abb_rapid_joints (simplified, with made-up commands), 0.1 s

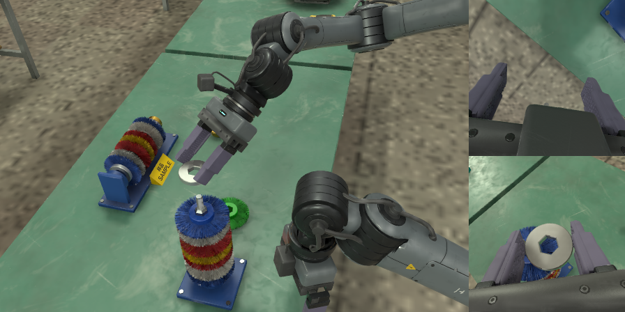R joints 42 48 -33 102 -52 -32 -100, 655 -249 296, 75 28 -60, 36 -93 0, 56. L joints 31 -12 -31 85 8 -111 25, 537 -22 188, 12 0 -99, 0 -100 0, 94. Torso joints 487. Base. Camera 686 345 850, -13 -73 -67, -97 23 -6
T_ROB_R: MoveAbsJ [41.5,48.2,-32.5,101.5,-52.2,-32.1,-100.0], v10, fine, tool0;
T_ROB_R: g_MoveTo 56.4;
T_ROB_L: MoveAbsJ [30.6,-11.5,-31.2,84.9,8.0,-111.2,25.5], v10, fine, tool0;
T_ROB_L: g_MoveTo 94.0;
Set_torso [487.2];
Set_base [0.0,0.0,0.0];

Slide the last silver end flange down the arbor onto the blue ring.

T_ROB_R: MoveAbsJ [43.5,44.7,-34.7,101.3,-52.7,-34.5,-99.8], v300, fine, tool0;
T_ROB_R: g_MoveTo 46.8;
T_ROB_L: MoveAbsJ [30.6,-11.6,-31.2,84.9,8.0,-111.1,25.5], v10, fine, tool0;
